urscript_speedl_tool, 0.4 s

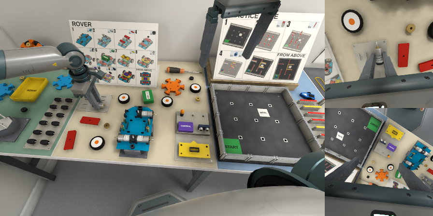R 178 257 369, 0 100 0, -96 0 -27, 128. L -302 559 439, 0 100 0, -7 0 -100, 24. Base. Camera 584, 0 80 60, 100 0 0

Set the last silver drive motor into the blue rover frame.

speedl(in_tool([0.000, 0.000, 0.000, 0.00, 0.00, 0.00]), a=5) # right
rq_move(0) # right
speedl(in_tool([0.028, 0.010, -0.069, 0.00, 0.00, -0.49]), a=5) # left
rq_move(255) # left
set_base([0.000, 0.000, 0.000])
